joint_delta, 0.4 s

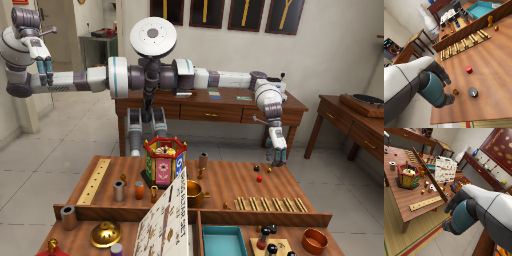R joints 8 80 83 124 108 -103 13, 422 -477 1154, 0 0 -100, 94 34 0, 24, tips 21 35 153, 30 80 155, 6 81 154. L joints 120 88 -88 112 70 -53 30, 684 530 819, -1 1 -100, -100 -1 1, 32, tips 21 -32 153, 30 -84 155, 6 -84 154. Torso joints 269. Base. Camera 1542 -189 1475, -85 28 -44, 27 96 8

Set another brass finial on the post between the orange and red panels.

Rt501499500i500500500m500500500 L492498496502491511511499t500500500i500500500m500500501 B500500500
